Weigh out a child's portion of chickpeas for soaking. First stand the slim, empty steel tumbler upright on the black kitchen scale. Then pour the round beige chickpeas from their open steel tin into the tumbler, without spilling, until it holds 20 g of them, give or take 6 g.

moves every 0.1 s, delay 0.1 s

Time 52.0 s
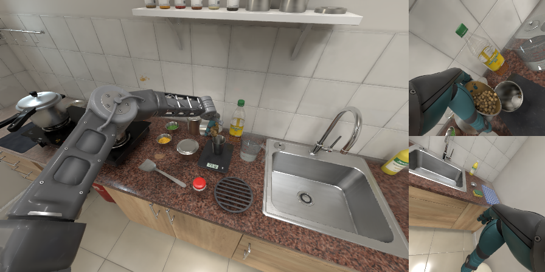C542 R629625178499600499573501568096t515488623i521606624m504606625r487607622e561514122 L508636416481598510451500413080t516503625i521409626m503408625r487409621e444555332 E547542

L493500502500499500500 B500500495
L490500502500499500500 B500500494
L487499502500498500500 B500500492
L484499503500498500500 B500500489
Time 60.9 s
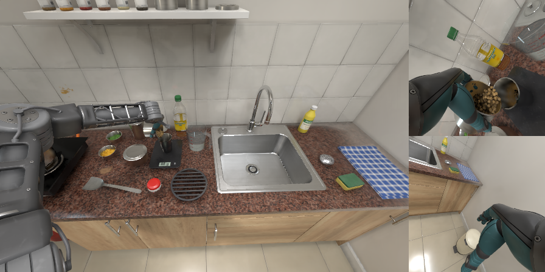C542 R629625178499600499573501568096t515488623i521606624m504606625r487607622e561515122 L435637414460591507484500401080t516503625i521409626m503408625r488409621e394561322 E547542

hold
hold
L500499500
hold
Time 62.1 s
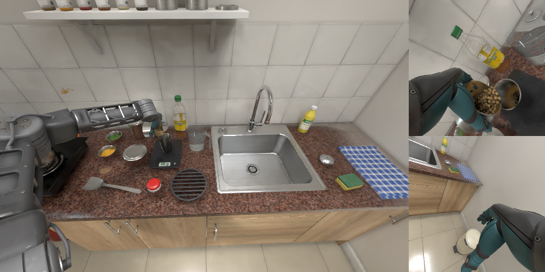C542 R629626178499600499573501568096t515488623i521606624m504606625r487607622e561515122 L434636414474597504484500401080t517503625i521409626m503408625r487409621e387573318 E547542

L493500501497500482500e488565483
L487498502497500482500e492543484
L489497502497500481500
L491497501497500481500
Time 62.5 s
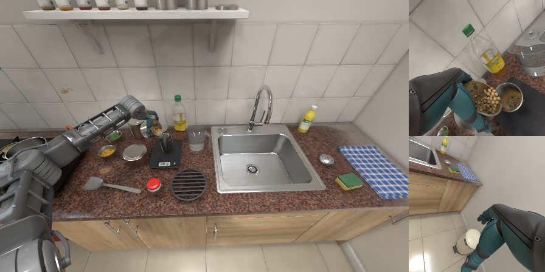C542 R629625178499600499573501568096t515488623i521606624m504606625r487607622e561515122 L431636415501600499484500401080t517503625i521409626m503408625r487409621e384594312 E547542

L493496501497500480500
L494494502497500480500
L494494502497499481500
L488497497498497482500
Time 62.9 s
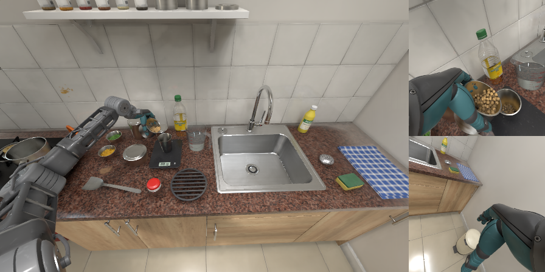C542 R629625178499600499573501568096t515488623i521606624m504606625r487607622e561514122 L430633415529596496484500401080t517503625i521409626m503408625r487409621e384602309 E547542

L480501491500493483500
L470506484502489486500
L464507480504485488500e490533462
L461508478504483489500
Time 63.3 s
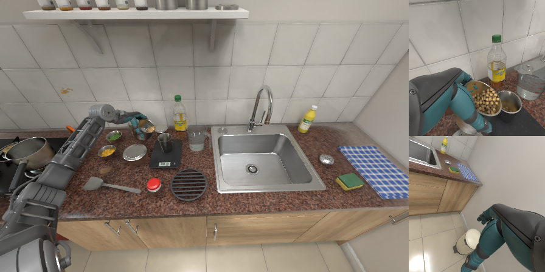C542 R629625178499600499573501568096t515488623i521606624m504606625r487607622e560515122 L420635410546589504499505400080t517503625i521409626m503408625r487409621e382615297 E547542

L460509478504483490500
L461509478504484490500
L462509478504484490500
L462509477504484490500
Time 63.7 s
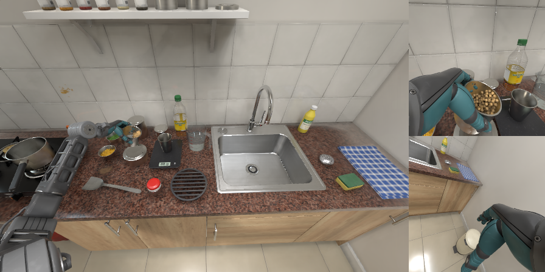C542 R629625178499600499573501568096t515488623i521606624m504606625r487607622e560514122 L404638401556580521524509403080t517503625i521409626m503408625r487409621e381627280 E547542

L462510477503484490500
L462510477504484489500e507517466
L462510478504484489500
L462509478504484490500t500463500r500506500
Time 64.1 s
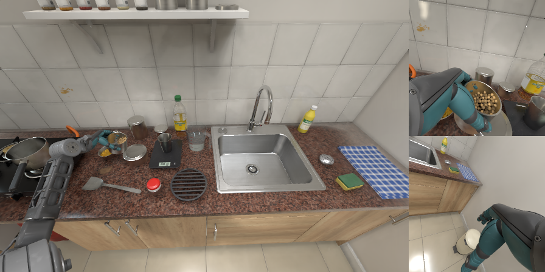C542 R629625178499600499573501568096t515488623i521606624m504606625r487607622e561514122 L388642392560570539547509412080t516503625i521409626m503408625r487409621e385635265 E547542

L463510478504484490500
L464511478504484490500
L464513478504484489500
L466517479504485490500
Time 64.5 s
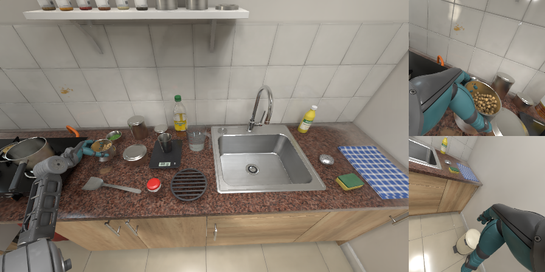C542 R629625178499600499573501568096t515488623i521606624m504606625r487607622e561514122 L373646384559558556567505426080t517503625i521409626m503408625r487409621e391641255 E547542

L469522481503486491500
L478527487502490494500
L488531493502495497500
L495532498501498499500
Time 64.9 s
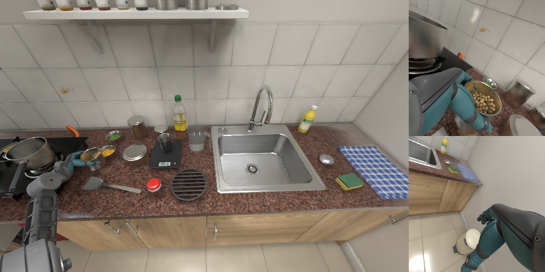C542 R629625178499600499573501568096t515488623i521606624m504606625r487607622e561514122 L363659378555550567577501436080t517503625i520409626m503408625r487409621e397645250 E547542

L499530499
L500524500
L500517501
L500508501
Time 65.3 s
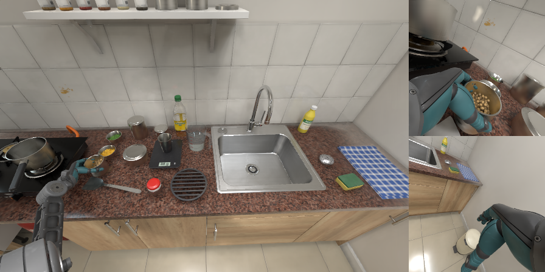C542 R629625178499600499573501568096t515488623i521606624m504606625r487607622e561514122 L363668378555550567577500437080t517503625i520409626m503408625r487409621e399646251 E547542

hold
L500500500
hold
hold
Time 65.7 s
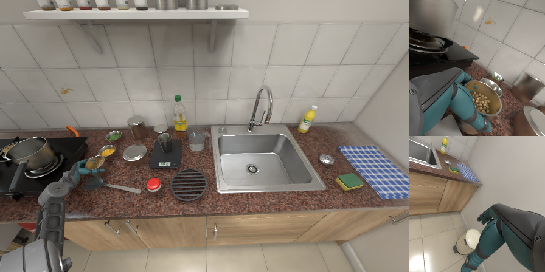C542 R629625178499600499573501568096t515488623i521606624m504606625r487607622e561514122 L363668378555550567577500437080t517503625i520409626m503408625r487409621e399646251 E547542

hold
Lt500476502i500514500m501511499r500504500
Lt500494501i500503500m500503500r500501500
Lt500502500i500498500m500499500r500498500
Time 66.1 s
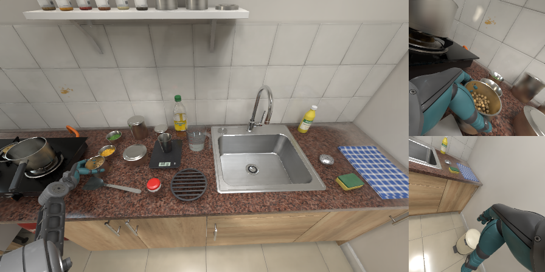C542 R629625178499600499573501568096t515488623i521606624m504606625r487607622e561514122 L363668378555550567577500437081t517504625i520408625m504408625r487409621e399646251 E547542

Lt500503500i500497500m500497500r500496500
Lt500505499i500493500m500491500r500491500
Lt499513495i500484497m500482498r501485499
Lt499513494i501484496r501488499
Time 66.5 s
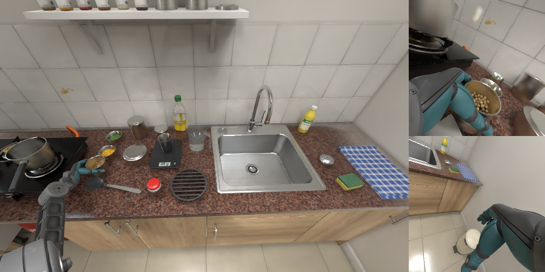C542 R629625178499600499573501568096t515488623i521606624m504606625r487607622e561515122 L363668378555550567577500437096t517511623i521398625m503398625r487399621e399646251 E547542

Lt499506497i500492497m501492499r500491499
L500498500t499501499i500497498m501497498r500493498
L500491500r500495498
L500481500m500499499
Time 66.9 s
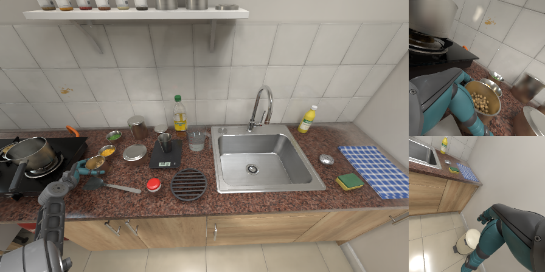C542 R629625178499600499573501568096t515488623i521606624m504606625r487607622e561514122 L363667378555550567577500437096t515518620i521392623m504389622r487388619e399646251 E547542

L499469500
L500461499
L500455498
L501455494
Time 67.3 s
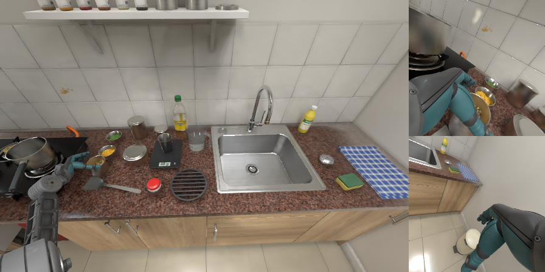C542 R629625178499600499573501568096t515488623i521606624m504606625r487607622e561515122 L363652378554550567578500437096t515518620i521392623m504388622r488388618e396644250 E547542

L501458482
L502465471
L503474462
L503482463
